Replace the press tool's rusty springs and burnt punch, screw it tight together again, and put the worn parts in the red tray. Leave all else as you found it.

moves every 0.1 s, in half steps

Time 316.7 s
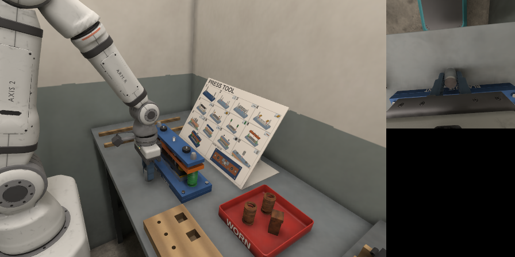C526 R467619397500600499448500585028e424486363

R500468500500472500500
R502450501501466498500
R502438501500466500500
R503432502500466500500
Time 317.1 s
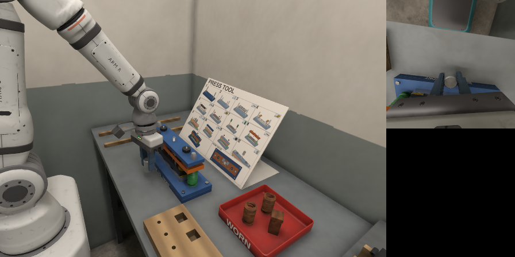C526 R467608398500600500428500569028e417484358

R505430504500466500500
R506432505500466500500
R510434507500464500500
R514434511500464500500
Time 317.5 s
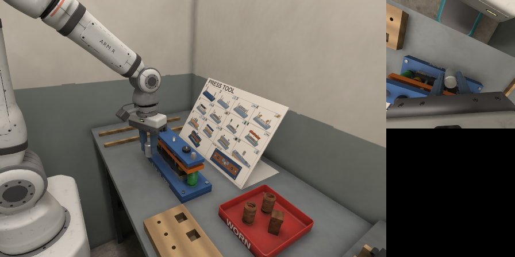C526 R469594399500600500412500548028e409483352

R517436515500466500500
R523440519500466500500
R529446524500466500500
R537458530500466500500
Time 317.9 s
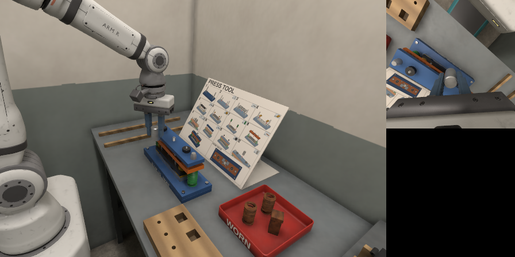C526 R474581403500600500403500524028e408483351

R545468536500466500500
R547478540500466500500
R547484540500466500500
R539492531501466498500
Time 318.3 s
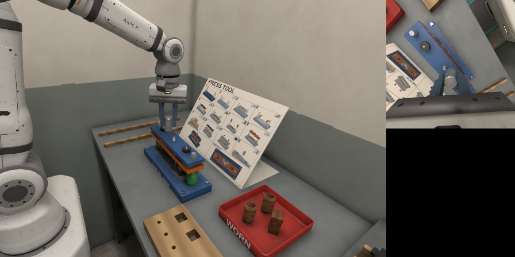C526 R483577410499600499400499502028e416484357

R531500523501468498500
R514504511501480498500
R505504504
hold
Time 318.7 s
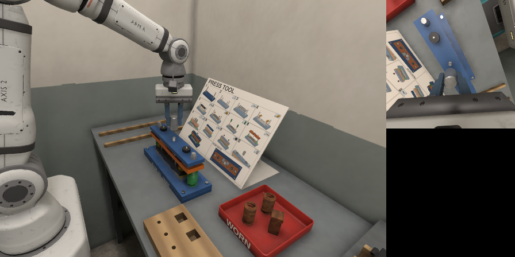C526 R487578413500600500401500487028e420485360

hold
R500506493
R501512486
R503516482
